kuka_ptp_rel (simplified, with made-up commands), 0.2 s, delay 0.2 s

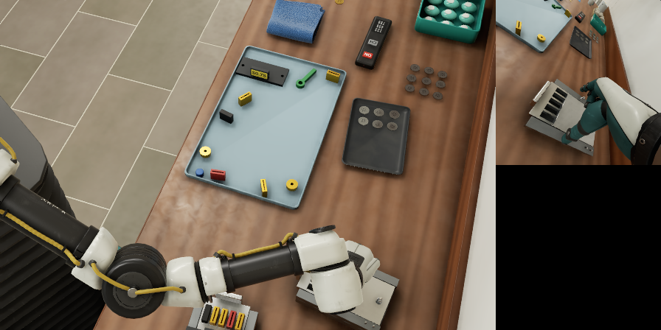R joints 28 55 56 76 -69 -55, 460 -621 68, 4 -3 -100, 93 37 2, 72, tips 15 -12 123, 15 105 124, 6 44 76, -10 40 66, -22 39 59. Torso joints 380. Base. Camera 15 -855 1192, 36 41 -84, 76 -66 0

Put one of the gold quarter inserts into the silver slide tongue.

PTP_REL {A1 -5.09, A2 1.28, A3 10.41, A4 0.16, A5 1.48, A6 4.52}
GRIP(63.8)
SET_thumb({thumb_x 0.0, thumb_y 7.4, thumb_z 0.9})
SET_index({index_x -0.6, index_y -7.9, index_z 0.9})
